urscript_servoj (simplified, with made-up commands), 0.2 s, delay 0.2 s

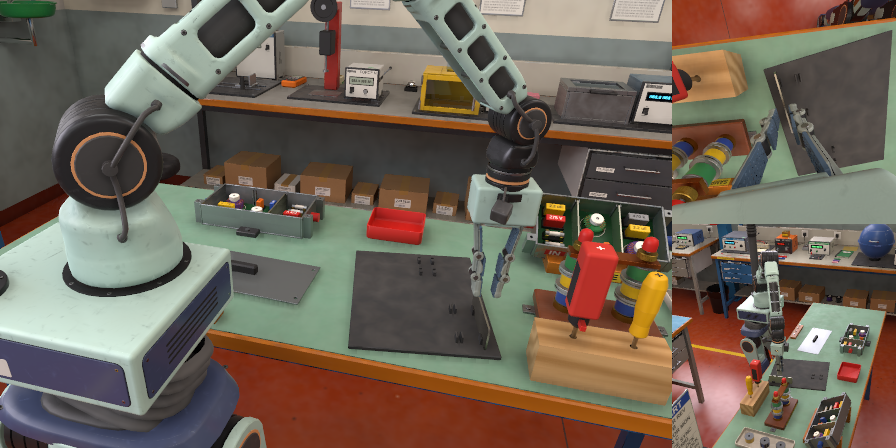R joints 53 44 -7 92 6 44 -71, 318 -460 99, 0 -1 -100, -16 99 0, 20. Torso joints 446. Base. Camera -426 -371 555, 87 20 -45, 24 -97 3
servoj([0.9220, 0.7680, -0.1203, 1.6092, 0.1098, 0.7687, -1.2453])
rq_move(218)
set_torso([0.446])
set_base([0.000, 0.000, 0.0000])

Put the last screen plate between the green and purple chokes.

servoj([0.9408, 0.8149, -0.1038, 1.6095, 0.1182, 0.7226, -1.2676])
